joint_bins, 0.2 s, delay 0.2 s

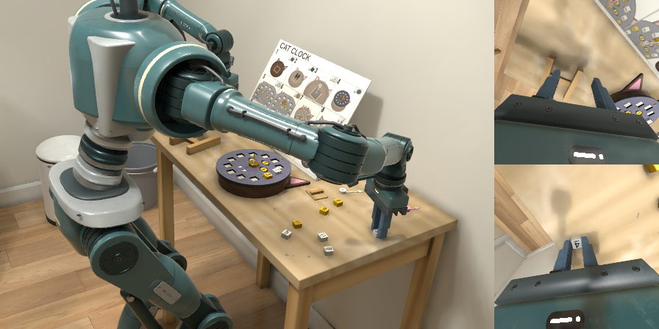R joints 77 66 -97 91 -96 71 42, 454 -395 799, 1 1 -100, 27 96 1, 20. L joints 103 55 -116 124 -92 73 -88, 367 214 878, -1 0 -100, 42 -91 0, 60. Torso joints 364. Base. Camera -382 -1105 1519, 48 74 -47, 85 -53 4

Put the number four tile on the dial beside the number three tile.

131 130 129 135 127 132 133 23 128 128 128 128 128 128 128 139 128 128 128 128
